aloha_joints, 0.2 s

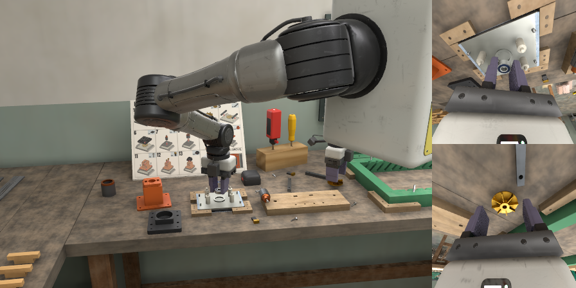R joints 73 56 -117 107 65 -55 42, 405 -318 43, 0 0 -100, 33 -94 0, 66. L joints 75 18 -111 79 79 -62 7, 532 74 56, 0 0 -100, -86 -52 0, 25. Torso joints 486. Base. Camera -354 673 564, 79 -53 -32, -56 -83 -2
[1.305, 0.317, -1.944, 1.378, 1.385, -1.081, 0.130, 0.26, 1.280, 0.986, -2.048, 1.874, 1.138, -0.953, 0.726, 0.70, 0.486, 0.000, 0.000, 0.000]

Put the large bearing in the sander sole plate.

[1.291, 0.300, -1.960, 1.344, 1.391, -1.061, 0.120, 0.00, 1.278, 0.985, -2.049, 1.871, 1.137, -0.950, 0.725, 0.70, 0.487, 0.000, 0.000, 0.000]
